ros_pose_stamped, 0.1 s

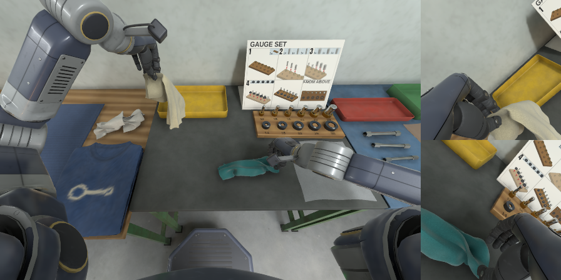R 383 -228 69, 0 1 -100, 100 7 0, 36, tips 15 21 124, 21 72 125, 4 72 126, -12 73 121, -27 75 109. L 539 162 311, 15 0 -99, -98 14 -15, 0, tips 16 -36 125, 22 -50 126, 3 -51 125, -13 -47 122, -28 -49 109. Base. Head 0 54. Camera 106 0 582, 58 0 -81, 0 -100 0
right_pose: {position: {x: 0.3830, y: -0.2278, z: 0.0692}, orientation: {x: -0.682, y: -0.732, z: -0.003, w: 0.002}}
right_gripper: {position: 0.0361}
right_thumb: {thumb_x: 0.0150, thumb_y: 0.0212, thumb_z: 0.1244}
right_index: {index_x: 0.0212, index_y: 0.0723, index_z: 0.1252}
right_middle: {middle_x: 0.0036, middle_y: 0.0723, middle_z: 0.1258}
right_ring: {ring_x: -0.0123, ring_y: 0.0726, ring_z: 0.1214}
right_little: {little_x: -0.0274, little_y: 0.0750, little_z: 0.1091}
left_pose: {position: {x: 0.5385, y: 0.1618, z: 0.3113}, orientation: {x: -0.655, y: 0.752, z: -0.049, w: 0.056}}
left_gripper: {position: 0.0000}
left_thumb: {thumb_x: 0.0160, thumb_y: -0.0362, thumb_z: 0.1247}
left_index: {index_x: 0.0219, index_y: -0.0503, index_z: 0.1256}
left_middle: {middle_x: 0.0034, middle_y: -0.0513, middle_z: 0.1251}
left_ring: {ring_x: -0.0127, ring_y: -0.0467, ring_z: 0.1218}
left_little: {little_x: -0.0279, little_y: -0.0485, little_z: 0.1095}
base: {forward: 0.0000, left: 0.0000, turn_left: 0.000}
head: {pan: 0.001, tilt: 0.950}

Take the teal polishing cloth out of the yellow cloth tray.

right_pose: {position: {x: 0.3830, y: -0.2280, z: 0.0907}, orientation: {x: -0.681, y: -0.732, z: -0.002, w: 0.003}}
right_gripper: {position: 0.0363}
right_thumb: {thumb_x: 0.0150, thumb_y: 0.0213, thumb_z: 0.1244}
right_index: {index_x: 0.0206, index_y: 0.0725, index_z: 0.1257}
right_middle: {middle_x: 0.0036, middle_y: 0.0722, middle_z: 0.1258}
right_ring: {ring_x: -0.0123, ring_y: 0.0725, ring_z: 0.1214}
right_little: {little_x: -0.0282, little_y: 0.0751, little_z: 0.1094}
left_pose: {position: {x: 0.5384, y: 0.1619, z: 0.3115}, orientation: {x: -0.655, y: 0.752, z: -0.050, w: 0.055}}
left_thumb: {thumb_x: 0.0167, thumb_y: -0.0560, thumb_z: 0.1172}
left_index: {index_x: 0.0200, index_y: -0.0388, index_z: 0.1207}
left_middle: {middle_x: 0.0041, middle_y: -0.0467, middle_z: 0.1229}
left_ring: {ring_x: -0.0127, ring_y: -0.0466, ring_z: 0.1218}
left_little: {little_x: -0.0278, little_y: -0.0485, little_z: 0.1095}
